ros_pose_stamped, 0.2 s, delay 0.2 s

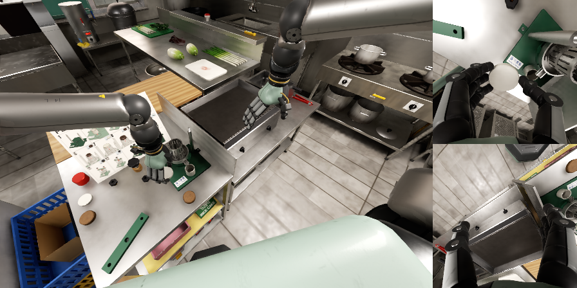R 514 -301 332, 0 0 -100, 0 100 0, 126, tips 0 -75 145, 23 74 147, 0 74 147, -23 74 147. L 478 106 170, -1 1 -100, 87 -50 -1, 51, tips 0 33 145, 23 -28 146, 0 -36 147, -23 -29 146. Base. Camera 129 -18 726, 61 -15 -78, -24 -97 0
right_pose: {position: {x: 0.5136, y: -0.3012, z: 0.3325}, orientation: {x: 0.000, y: -1.000, z: 0.000, w: 0.001}}
right_gripper: {position: 0.1261}
right_thumb: {thumb_x: 0.0000, thumb_y: -0.0753, thumb_z: 0.1451}
right_index: {index_x: 0.0230, index_y: 0.0736, index_z: 0.1467}
right_middle: {middle_x: 0.0000, middle_y: 0.0736, middle_z: 0.1467}
right_ring: {ring_x: -0.0230, ring_y: 0.0736, ring_z: 0.1467}
left_pose: {position: {x: 0.4779, y: 0.1063, z: 0.1704}, orientation: {x: -0.866, y: -0.500, z: 0.003, w: 0.005}}
left_gripper: {position: 0.0515}
left_thumb: {thumb_x: 0.0000, thumb_y: 0.0334, thumb_z: 0.1446}
left_index: {index_x: 0.0230, index_y: -0.0280, index_z: 0.1460}
left_middle: {middle_x: 0.0000, middle_y: -0.0358, middle_z: 0.1471}
left_ring: {ring_x: -0.0230, ring_y: -0.0286, ring_z: 0.1463}
base: {forward: 0.0000, left: 0.0000, turn_left: 0.000}

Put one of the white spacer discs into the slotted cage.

right_pose: {position: {x: 0.5141, y: -0.3025, z: 0.3319}, orientation: {x: 0.000, y: -1.000, z: 0.000, w: 0.000}}
left_pose: {position: {x: 0.5598, y: 0.0786, z: 0.2085}, orientation: {x: -0.805, y: -0.593, z: 0.002, w: 0.004}}
left_gripper: {position: 0.0368}
left_thumb: {thumb_x: 0.0000, thumb_y: 0.0235, thumb_z: 0.1427}
left_index: {index_x: 0.0230, index_y: -0.0255, index_z: 0.1456}
left_middle: {middle_x: 0.0000, middle_y: -0.0243, middle_z: 0.1456}
left_ring: {ring_x: -0.0230, ring_y: -0.0247, ring_z: 0.1457}
base: {forward: -0.0001, left: 0.0000, turn_left: 0.000}
